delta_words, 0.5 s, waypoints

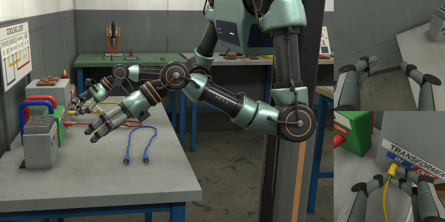R -360 430 1497, -73 65 -19, -50 -33 80, 7, tips 0 -10 144, 12 23 147, -12 7 142. L -167 308 874, -79 57 -21, 2 37 93, 49, tips 0 34 145, 12 -33 146, -12 -32 146. Base. Camera 487, 0 27 96, 100 -1 0

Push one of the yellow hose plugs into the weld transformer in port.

R right 4 up 1 near 1 tipaway 0 close 7t500515493i500500500m500480489 L right 0 close 1t500500500i500500500m500500500 B500500500
